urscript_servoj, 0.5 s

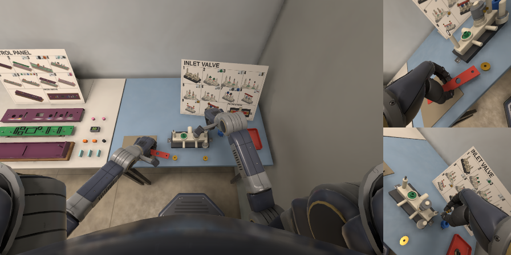R joints -3 1 -14 100 1 -64 -1, 451 -80 165, 0 0 -100, 95 31 0, 0, tips 15 39 124, 16 58 125, 7 45 65, -10 42 57, -22 41 52. L joints -70 -32 41 92 10 -33 18, 373 197 50, 0 0 -100, -97 25 0, 22, tips 14 -26 124, 24 -63 125, 5 -63 125, -10 -43 56, -22 -42 51. Torso joints 776. Base. Head 0 62. Camera 97 1 818, 47 0 -88, 0 -100 0
servoj([-0.0474, 0.0243, -0.2529, 1.7372, 0.0123, -1.1148, -0.0095]) # right
rq_move(255) # right
set_thumb([0.015, 0.039, 0.124]) # right
set_index([0.016, 0.058, 0.125]) # right
set_middle([0.007, 0.045, 0.065]) # right
set_ring([-0.010, 0.042, 0.057]) # right
set_little([-0.022, 0.041, 0.052]) # right
servoj([-1.2153, -0.5541, 0.7180, 1.6113, 0.1732, -0.5713, 0.3183]) # left
rq_move(196) # left
set_thumb([0.014, -0.026, 0.124]) # left
set_index([0.024, -0.063, 0.125]) # left
set_middle([0.005, -0.063, 0.125]) # left
set_ring([-0.010, -0.043, 0.056]) # left
set_little([-0.022, -0.042, 0.051]) # left
set_torso([0.776])
set_base([0.000, 0.000, 0.0000])
set_head([-0.0004, 1.0807])

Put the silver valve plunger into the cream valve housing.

servoj([-0.2671, 0.1796, -0.4109, 1.4988, -0.1777, -1.0613, 0.4248]) # right
rq_move(254) # right
set_thumb([0.015, 0.044, 0.123]) # right
set_index([0.017, 0.053, 0.123]) # right
set_middle([0.007, 0.044, 0.065]) # right
set_ring([-0.011, 0.043, 0.057]) # right
set_little([-0.021, 0.041, 0.052]) # right
servoj([-1.2140, -0.5551, 0.7167, 1.6143, 0.1725, -0.5727, 0.3192]) # left
rq_move(235) # left
set_thumb([0.016, -0.051, 0.116]) # left
set_index([0.022, -0.052, 0.121]) # left
set_middle([0.005, -0.051, 0.120]) # left
set_base([0.000, 0.000, 0.0001])
set_head([-0.0028, 1.0796])
